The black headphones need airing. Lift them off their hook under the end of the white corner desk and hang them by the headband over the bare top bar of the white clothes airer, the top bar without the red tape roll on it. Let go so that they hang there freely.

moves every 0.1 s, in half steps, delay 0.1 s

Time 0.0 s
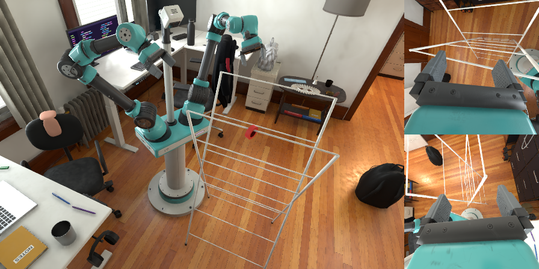C542 R467611470576558471459507409094 L571623528516571431419550532094

hold
R500506494500504500500 L501498508
R498516487500510503500 L500494521500498500500
R497532476500518506500 L500488540
R494548464500526506500 L500486555500496500500
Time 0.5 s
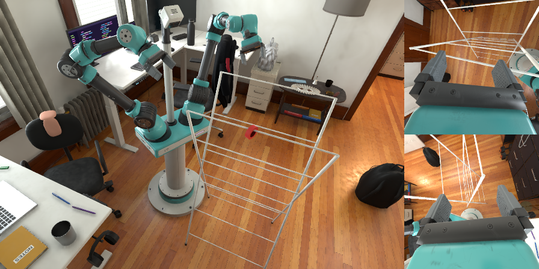C542 R467613468573559467454507411094 L571622531517571431419550531094

R493560452500534506500 L502484565499496502500
R490570444501540508500 L500484568499496502500
R488578443501542511500 L502488559502496501500
R485578443499542510500 L501494543502496501500
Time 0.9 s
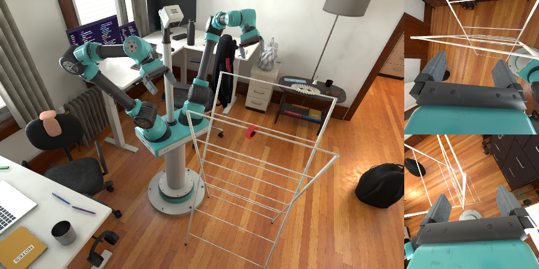C542 R465629456556564448430504429094 L571618547519570431418549528094

R485582440501544508500 L501496524
R484582442502544510500 L499498510
R484584442501544511500
R483586443501544511500
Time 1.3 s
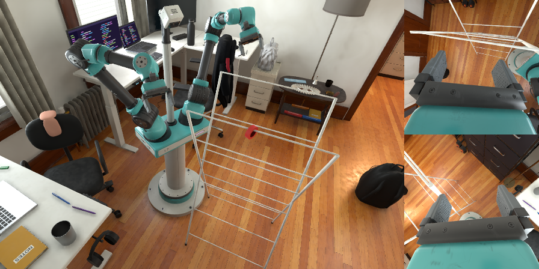C542 R462645444535568435412499452094 L571618550519571432417549527094

R478588442502544510500
R478588442502544510500
R478592442502544510500
R477596441502544510500
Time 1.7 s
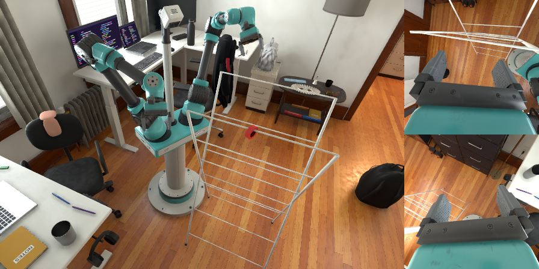C542 R457664432507570429402493483094 L571618550519571432417549527094

R474598441501544508500
R474600441502544507500
R472604440502544507500
R471608441500544506500
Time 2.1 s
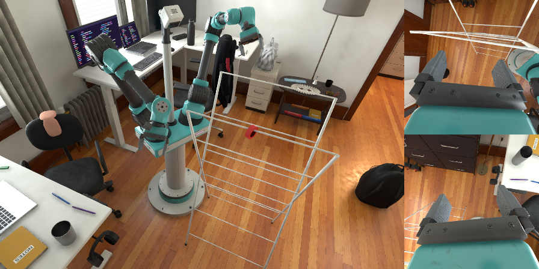C542 R452686419480571433402487516094 L571618550519571432417549527094

R471610441499544507500
R471608444499542507500
R472612447498542506500
R470614448496542505500
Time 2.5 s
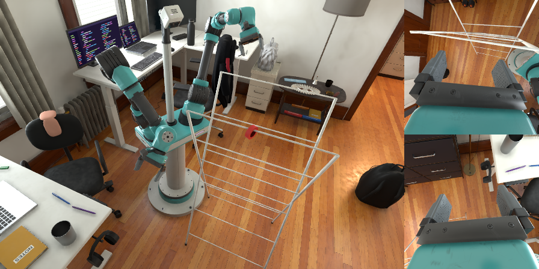C542 R445710406456569443413483546094 L571618550519571432417549527094

R469614450496542505500
R469614453496542505500
R469616453496542505500
R469616456496540505500
